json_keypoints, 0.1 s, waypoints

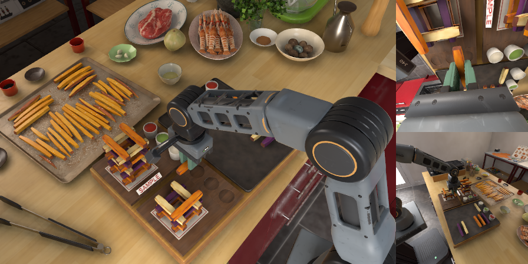R 480 -71 162, 0 0 -100, 97 -24 0, 14. Camera 196 384 930, 31 -54 -78, -87 -49 -1
{"arm": {"points": [479.7, -71.2, 281.7, 463.0, -66.9, 161.7, 496.4, -75.3, 161.7]}}

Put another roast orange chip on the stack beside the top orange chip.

{"arm": {"points": [485.8, -3.8, 291.4, 470.5, 0.2, 171.3, 501.9, -7.7, 171.4]}}
